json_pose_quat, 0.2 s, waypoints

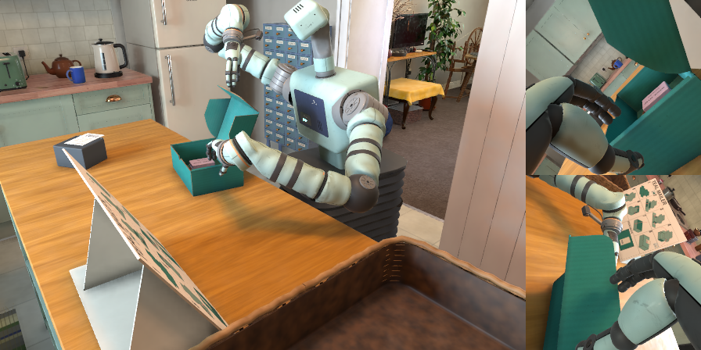R 381 -30 284, 1 2 -100, 54 84 2, 70, tips 13 -2 104, 18 80 106, 3 80 105. L 513 148 99, 6 -53 -85, -9 84 -53, 44, tips 13 -11 105, 18 -67 105, 4 -68 105. Base. Camera 826 1113 522, -39 -82 -41, -90 43 -1
{"right": {"position": [0.381, -0.030, 0.284], "rotation": [0.002, 0.283, 0.959, 0.009], "gripper": 0.070, "thumb": [0.013, -0.002, 0.104], "index": [0.018, 0.080, 0.106], "middle": [0.003, 0.080, 0.105]}, "left": {"position": [0.513, 0.148, 0.099], "rotation": [0.016, -0.053, 0.959, -0.276], "gripper": 0.044, "thumb": [0.013, -0.011, 0.105], "index": [0.018, -0.067, 0.105], "middle": [0.004, -0.068, 0.105]}, "base": [0.000, 0.000, 0.000]}

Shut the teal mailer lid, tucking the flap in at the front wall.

{"right": {"position": [0.370, -0.018, 0.275], "rotation": [0.000, 0.289, 0.957, -0.002], "thumb": [0.013, -0.002, 0.105], "index": [0.018, 0.080, 0.105]}, "left": {"position": [0.514, 0.147, 0.100], "rotation": [0.017, -0.054, 0.960, -0.275]}, "base": [0.000, 0.001, -0.001]}
